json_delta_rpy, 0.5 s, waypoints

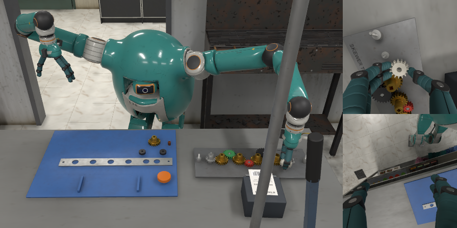R 301 -319 211, 0 0 -100, 0 100 0, 126, tips 0 -75 146, 12 74 147, -12 74 147. L 407 631 41, 0 -1 -100, 100 -5 0, 32, tips 0 25 145, 12 -26 146, -12 -24 147. Base. Camera 1439 471 902, -80 -21 -56, -25 97 0

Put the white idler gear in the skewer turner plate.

{"right": {"index": {"index_x": 0.0, "index_y": -0.1, "index_z": 0.0}, "middle": {"middle_x": 0.0, "middle_y": -0.1, "middle_z": 0.0}}, "left": {"position": {"x": 0.2, "y": 0.5, "z": -0.7}, "rotation": {"roll": 0.9, "pitch": -0.5, "yaw": 0.0}, "grip": 0.14, "thumb": {"thumb_x": 0.0, "thumb_y": -9.1, "thumb_z": -2.5}, "index": {"index_x": 0.0, "index_y": 9.4, "index_z": -2.5}, "middle": {"middle_x": 0.0, "middle_y": 4.9, "middle_z": -0.8}}, "base": {"forward": 0.0, "left": 0.1, "turn_left": 0.0}}
